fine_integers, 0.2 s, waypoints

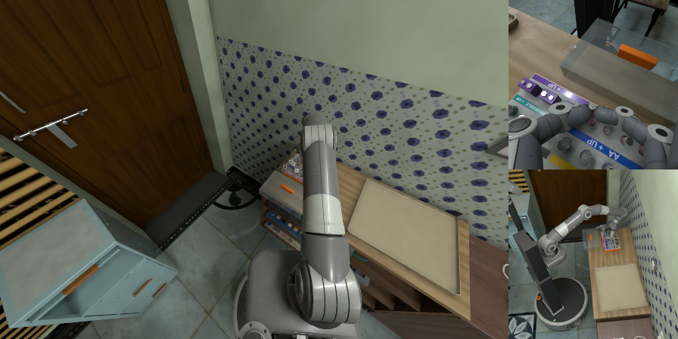R 589 -61 922, -69 8 -72, 11 99 1, 3, tips 0 -15 158, 30 116 164, 0 11 161, -30 117 164. Base. Camera 16 162 1652, 62 4 -78, 7 -100 0
58866,-6132,92194,-1262,-23653,-610,295,0,-1512,15815,3034,11588,16436,0,1112,16059,-3034,11721,16356,0,0,0

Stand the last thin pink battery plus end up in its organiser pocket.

58821,-6120,92140,-1208,-22851,-687,45,0,-1387,15720,3034,11636,16407,0,911,15917,-3034,12021,16056,-2,0,2
